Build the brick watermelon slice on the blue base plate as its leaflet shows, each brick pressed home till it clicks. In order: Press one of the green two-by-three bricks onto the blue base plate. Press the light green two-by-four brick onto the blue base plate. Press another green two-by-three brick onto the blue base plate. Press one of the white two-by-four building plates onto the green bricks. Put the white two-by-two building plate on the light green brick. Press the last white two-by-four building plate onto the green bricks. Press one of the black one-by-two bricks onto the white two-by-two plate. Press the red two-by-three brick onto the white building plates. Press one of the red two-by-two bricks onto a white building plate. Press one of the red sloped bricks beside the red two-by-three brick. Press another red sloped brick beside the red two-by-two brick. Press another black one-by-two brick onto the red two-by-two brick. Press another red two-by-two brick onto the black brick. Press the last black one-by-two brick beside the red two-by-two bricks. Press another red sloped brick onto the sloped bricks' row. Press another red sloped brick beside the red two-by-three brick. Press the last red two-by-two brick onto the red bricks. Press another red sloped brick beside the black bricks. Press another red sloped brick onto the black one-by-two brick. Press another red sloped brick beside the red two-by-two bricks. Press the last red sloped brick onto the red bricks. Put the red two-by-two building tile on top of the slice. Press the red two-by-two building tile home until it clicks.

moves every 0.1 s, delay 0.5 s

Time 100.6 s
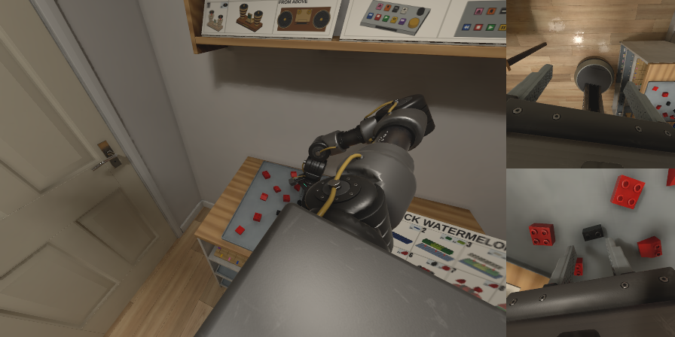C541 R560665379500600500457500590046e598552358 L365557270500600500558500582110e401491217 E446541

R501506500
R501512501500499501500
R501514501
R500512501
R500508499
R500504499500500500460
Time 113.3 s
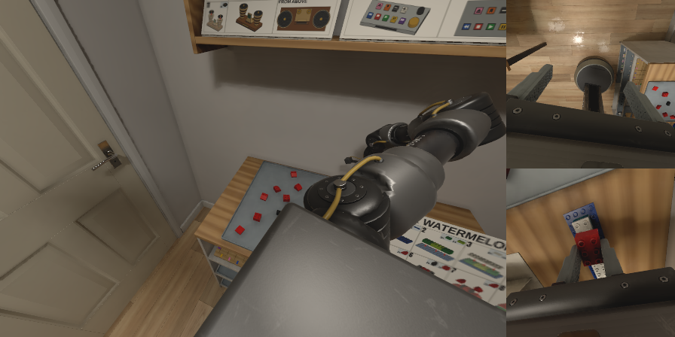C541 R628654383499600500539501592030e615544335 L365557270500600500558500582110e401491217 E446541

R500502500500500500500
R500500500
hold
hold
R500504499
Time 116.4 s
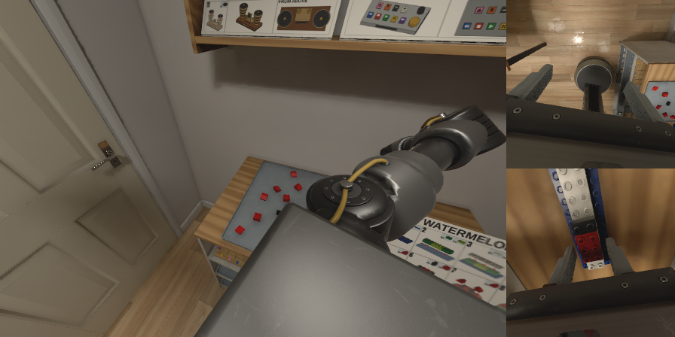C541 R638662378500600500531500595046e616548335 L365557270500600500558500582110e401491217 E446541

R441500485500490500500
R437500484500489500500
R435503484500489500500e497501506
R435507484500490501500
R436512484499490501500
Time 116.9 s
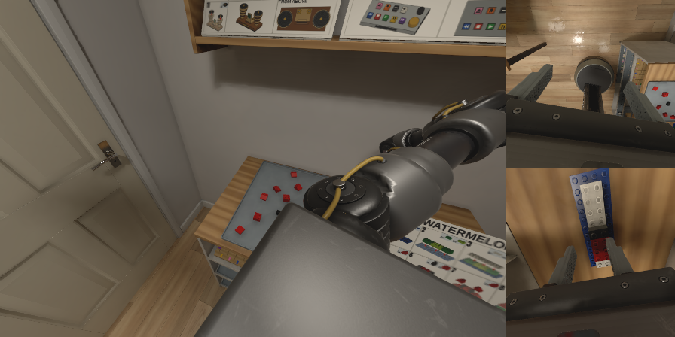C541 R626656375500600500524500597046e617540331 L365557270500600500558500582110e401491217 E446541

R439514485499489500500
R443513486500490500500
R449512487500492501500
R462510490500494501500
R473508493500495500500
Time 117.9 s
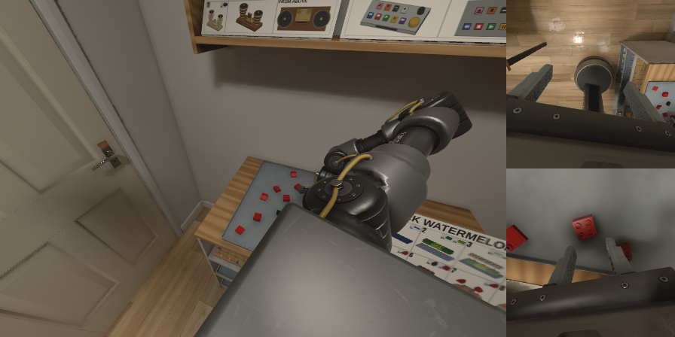C541 R566664359500600500489500599046e605548350 L365557270500600500558500582110e401491217 E446541

R501506500500499500500
R501513501e496507505
R501514500e496508505
R501511501
R501508500
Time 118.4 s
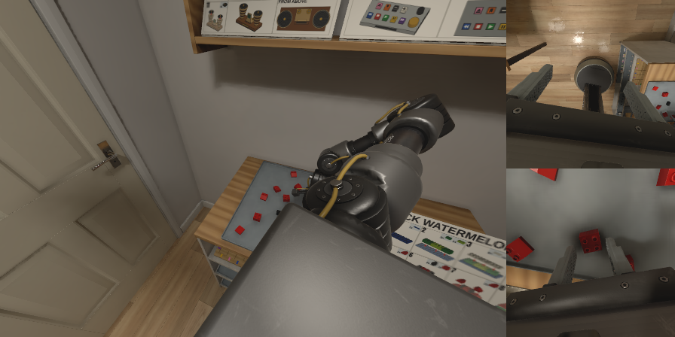C541 R563665359500600500488500599046e604549351 L365557270500600500558500582110e401491217 E446541

R500505499500500500460
R499502499500500500460
R499500500500500500460
R499500500500500500469
hold
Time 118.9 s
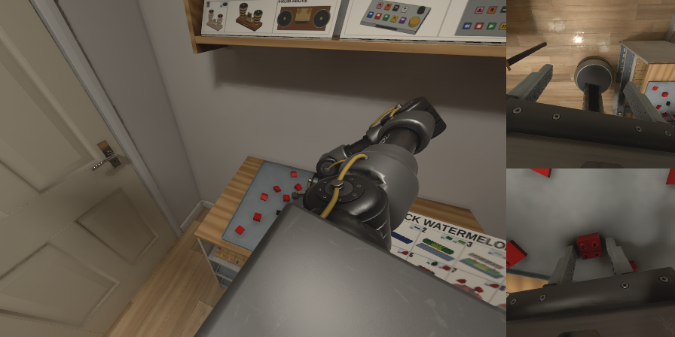C541 R564671359500600500487500599046e602552353 L365557270500600500558500582110e401491217 E446541

hold
hold
hold
hold
R500493500
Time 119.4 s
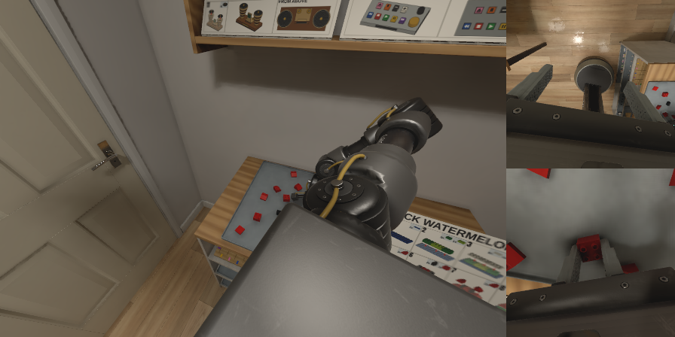C541 R563672359500600500487500599030e601553354 L365557270500600500558500582110e401491217 E446541

R500485500
R501478500
R504474500500501500500
R514480504500503500500
R526489510500505500500e515491480
R542491517499509500500
R555488521500512500500
R563486524500513500500
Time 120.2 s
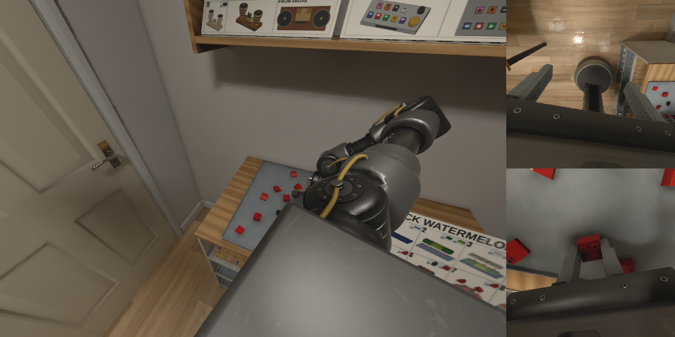C541 R564665359500600500487500599030e605548349 L365557270500600500558500582110e401491217 E446541

R565486524501513500500e512488477
R566491525501513500500e508495485
R562497524500513500500e503502496
R556501522500512499500e500508503
R547503518500510499500e497509508
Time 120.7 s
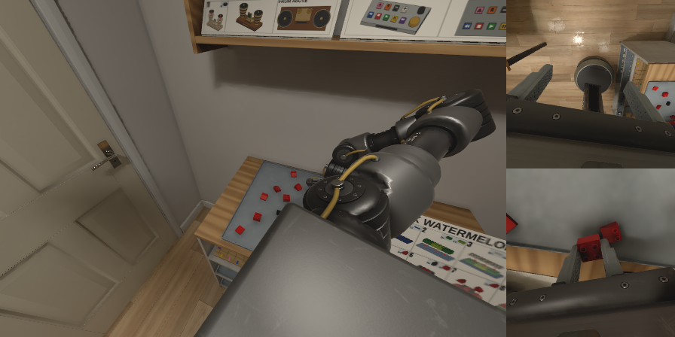C541 R584657367500600500503500600030e614541336 L365557270500600500558500582110e401491217 E446541

R533506513501506499500e497510508
R521507508501504499500
R509507503
R503504500500501500500
hold
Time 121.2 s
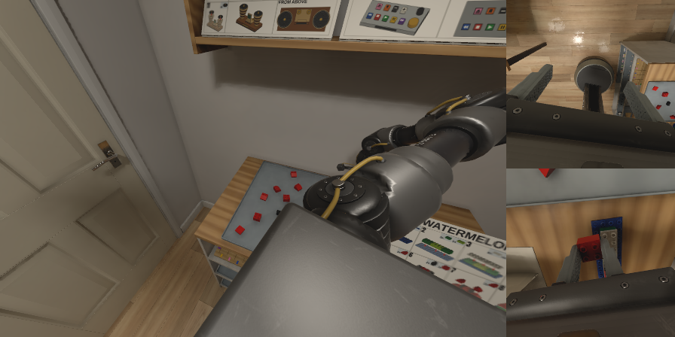C541 R616655379499600500526500597030e615542335 L365557270500600500558500582110e401491217 E446541

R500500500
hold
hold
R500505500
R500510499
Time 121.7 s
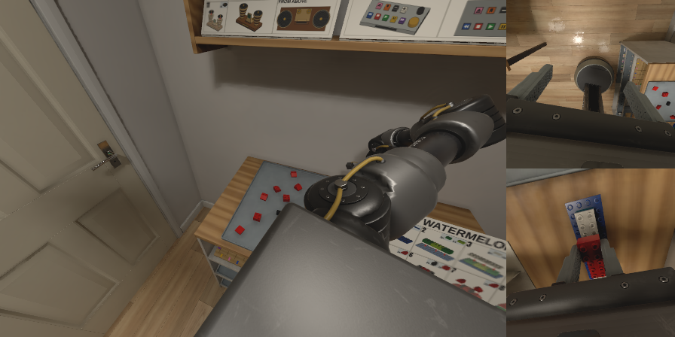C541 R624658382500600500531500595030e615545336 L365557270500600500558500582110e401491217 E446541

R500512499
R501511499
R501508499
R501505499
R500504500
R500505500
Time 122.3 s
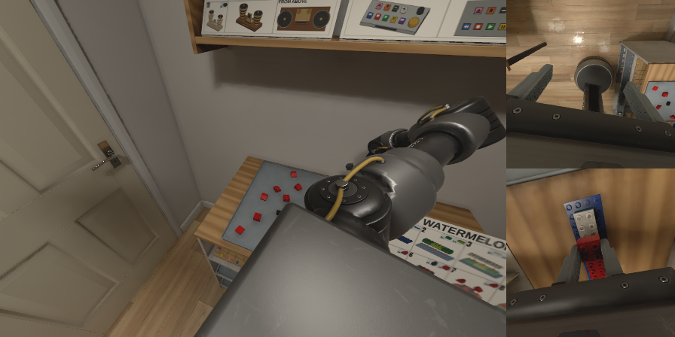C541 R625661382500600500531500595030e614547338 L365557270500600500558500582110e401491217 E446541

R499508500
R499512500
R499511500
hold
hold
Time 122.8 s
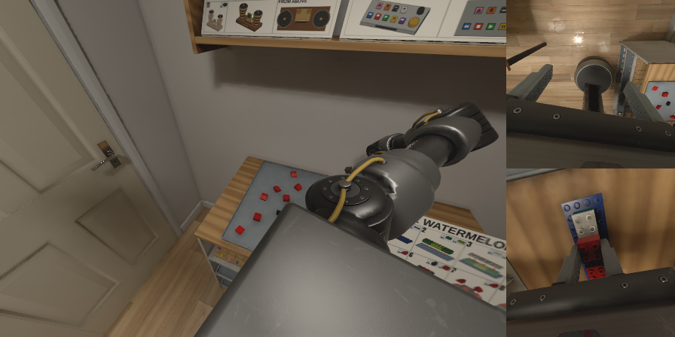C541 R625664382500600500531500595030e614550339 L365557270500600500558500582110e401491217 E446541

R499504499
R498499498499500500516
hold
R499500500
R500499500
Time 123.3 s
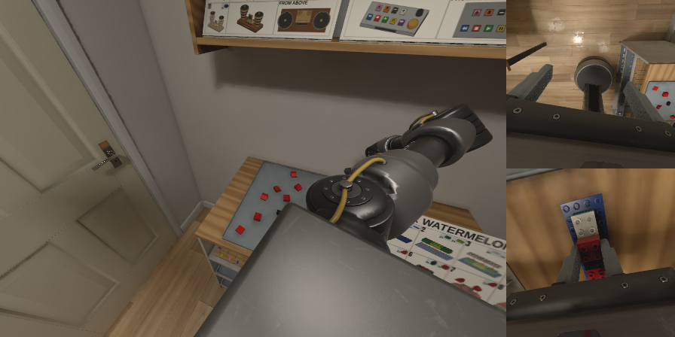C541 R625665383500600501531499595030e614551340 L365557270500600500558500582110e401491218 E446541

R500497500
R500493501
R500488501
R500481500
R497478501500502500500
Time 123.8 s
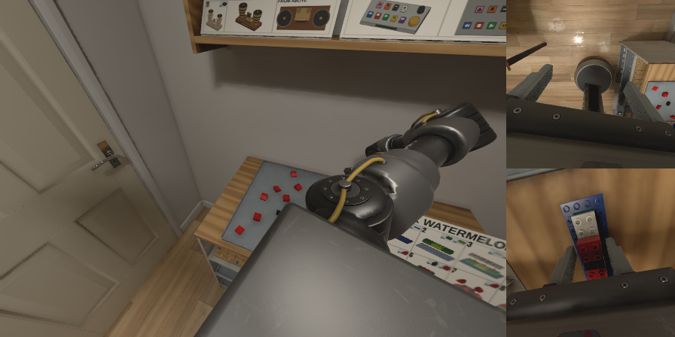C541 R624665382500600500531500595046e613550339 L365557270500600500558500582110e401491217 E446541

R489484507500506500500
R479493516500511500500
R466499527500518500500
R455501535500524500500
R449501539500528500500
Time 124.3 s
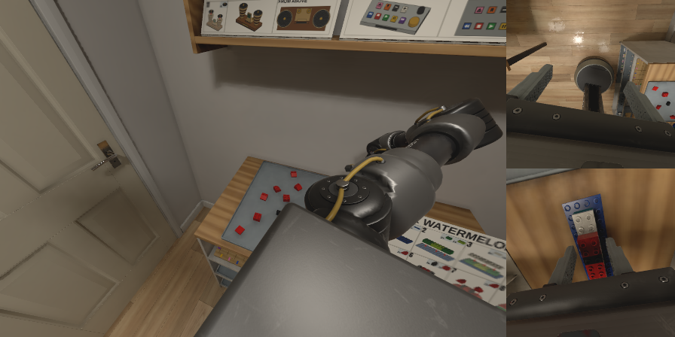C541 R624659382500600500531500595046e614545337 L365557270500600500558500582110e401491217 E446541

R446501541500529500500
R445505541500529500500
R447509540500529500500
R446512541500530500500
R448513540500529500500
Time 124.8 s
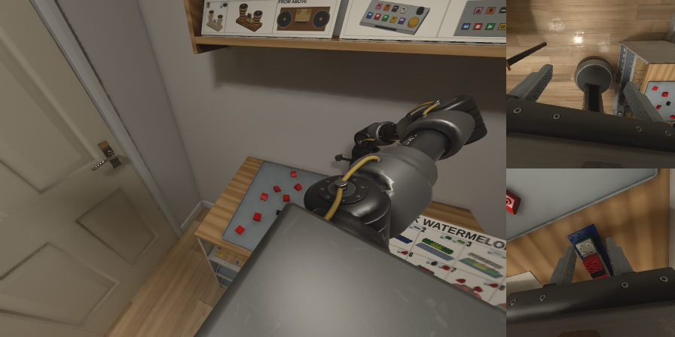C541 R608656395500600500559500581046e608549346 L365557270500600500558500582110e401491217 E446541

R452512536500526500500
R456510532500523500500
R466508525501518500500
R476507518501513500500
R488504510501507500500
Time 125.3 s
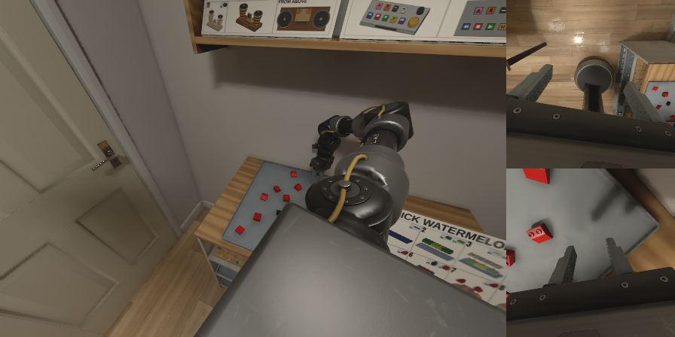C541 R579660417500600500593500538046e586560366 L365557270500600500558500582110e401491217 E446541

R494502505500503500500
Re495498502
hold
hold
hold
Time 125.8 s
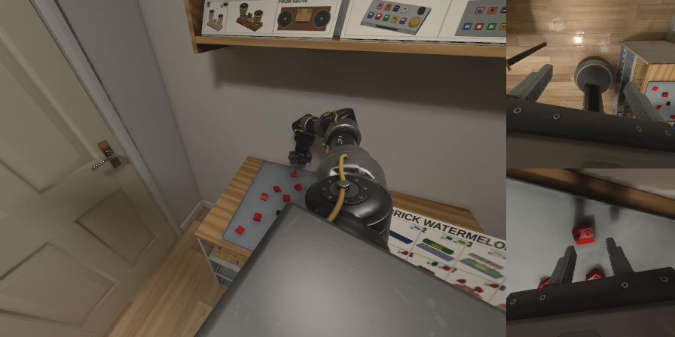C541 R560665430499600500600501504046e566568375 L365557270500600500558500582110e401491217 E446541

R500506499
R500513499500499500500
R500514500
R500512500
R500508500
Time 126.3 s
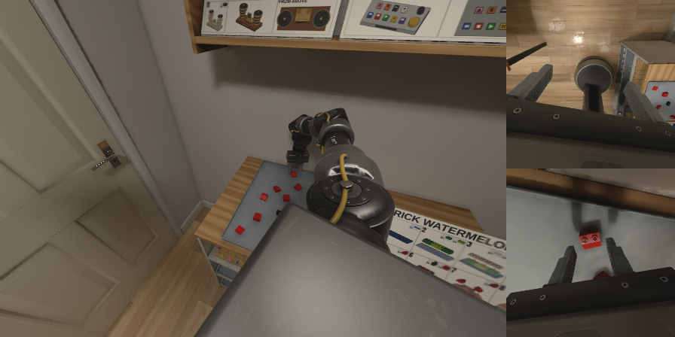C541 R560665431500600500600500503046e565567376 L365557270500600500558500582110e401491217 E446541

R500504499501500500460
R500501500501500500460
R501500501500500500460
R500500501500500500468
hold
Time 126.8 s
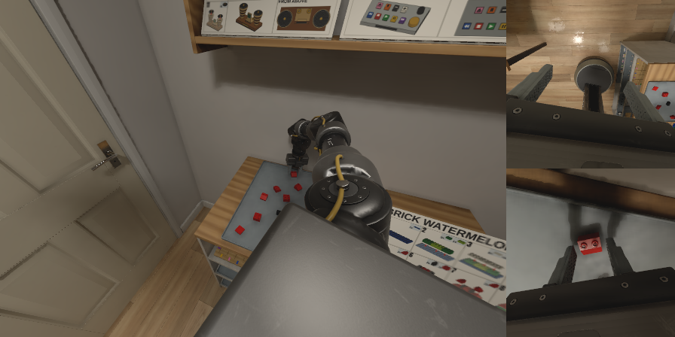C541 R560671431500600499600500504046e562571376 L365557270500600500558500582110e401491217 E446541

hold
hold
hold
hold
hold
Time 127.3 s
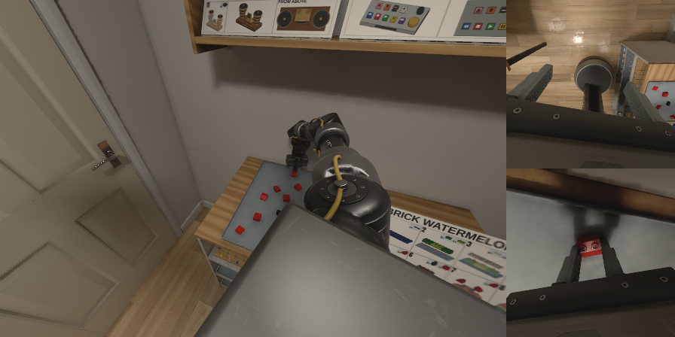C541 R560672431500600500600500504030e562571376 L365557270500600500558500582110e401491217 E446541

R500494499
R500486499
R501478500
R503474498500499500500
R510480493499496500500
R520489486499492500500
R534493477500487500500
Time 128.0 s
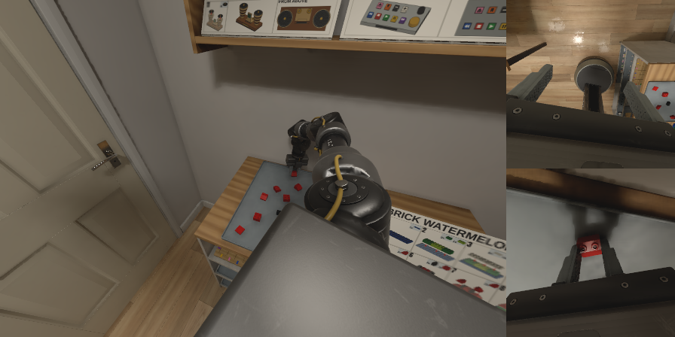C541 R560669431500600501600500504030e564570376 L365557270500600500558500582110e401491217 E446541

R547492470500482500500
R554490465500479500500
R556488463500478500500
R556488462500477500500e546486464
R557490462499477500500
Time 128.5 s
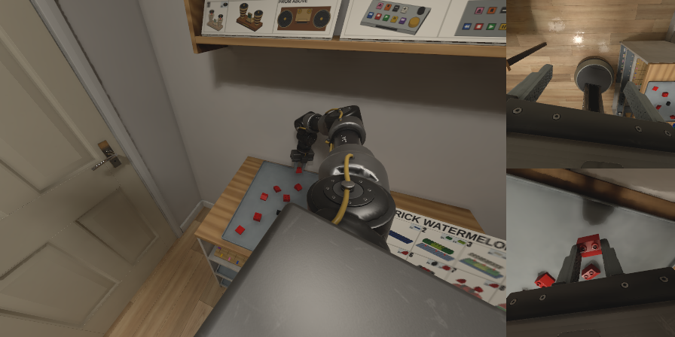C541 R568660426500600500599500516030e578563371 L365557270500600500558500582110e401491217 E446541

R557494462499477500500
R558497463500478500500
R558499463500478500500
R558500462500477500500
R556500463500477500500e516491475
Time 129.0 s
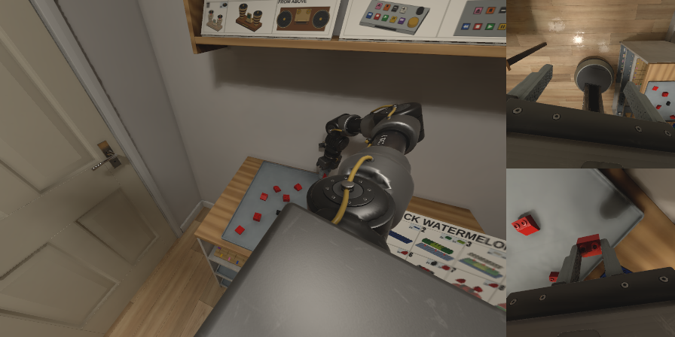C541 R598655407500600500584500554030e602554353 L365557270500600500558500582110e401491217 E446541

R552499466500479500500e514495477
R547501470500482500500e510498483
R538503475500485500500
R526506483500489500500
R517508489500493499500
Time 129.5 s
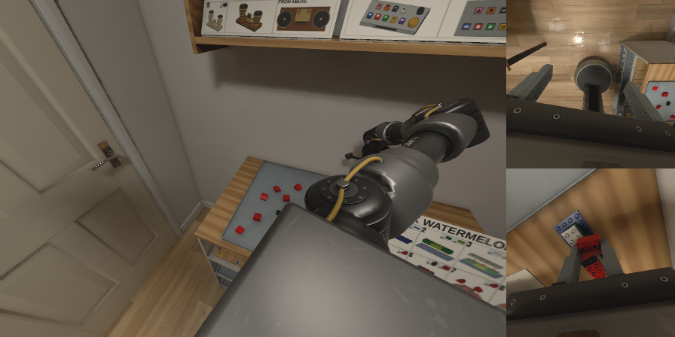C541 R629654387500600500554500584030e614547338 L365557270500600500558500582110e401491217 E446541

R508506495
R503503498
R500501499500500500500
hold
R500500500
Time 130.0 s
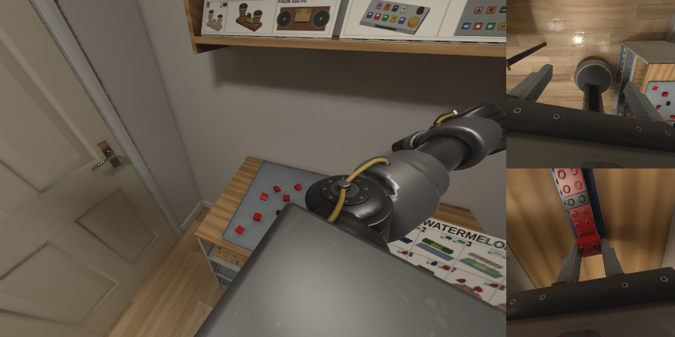C541 R647657375500600500532500595030e617548333 L365557270500600500558500582110e401491217 E446541

hold
R500501500
R500505500
R500509499
R499511500
R498511501
R498508500
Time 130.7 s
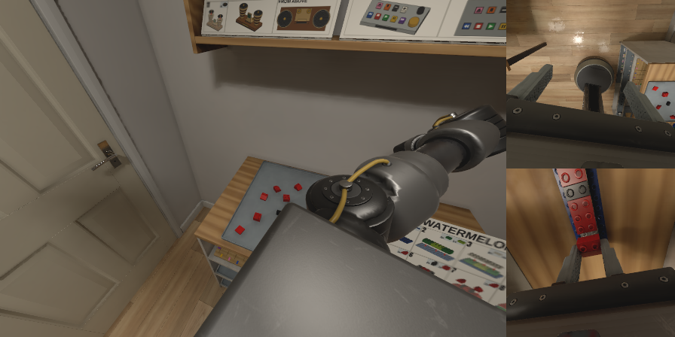C541 R648658374500600500531500595030e617549333 L365557270500600500558500582110e401491217 E446541

R500506499
R500504499
R500504500
R500508500
R500512499
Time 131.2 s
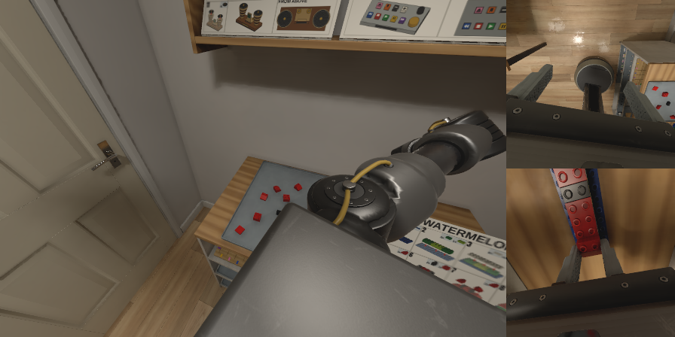C541 R647663375500600500531500595030e617553333 L365557270500600500558500582110e401491217 E446541

R500512500
hold
hold
hold
R500504499
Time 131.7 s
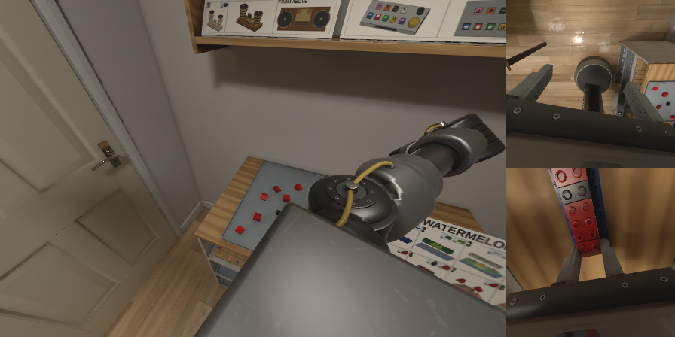C541 R648665375500600500531500595030e617555335 L365557270500600500558500582110e401491217 E446541

R499499499499500500516
hold
R500500499500500500500
R500500499
R500497500
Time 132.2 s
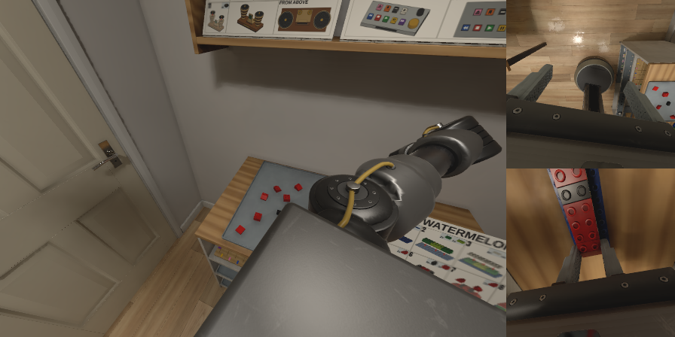C541 R648665375500600500531500595030e617555335 L365557270500600500558500582110e402491217 E446541

R500492501
R500487500
R499481500
R495478501500499500500
R483484503500496500500
